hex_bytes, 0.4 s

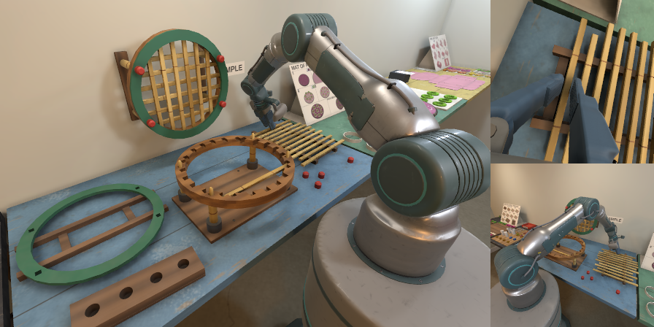R 124 478 1068, 37 87 33, 67 -1 -74, 17. Base. Camera 516, 0 54 84, 100 0 0

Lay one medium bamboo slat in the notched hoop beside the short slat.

7B37D2889800800800D08800800800
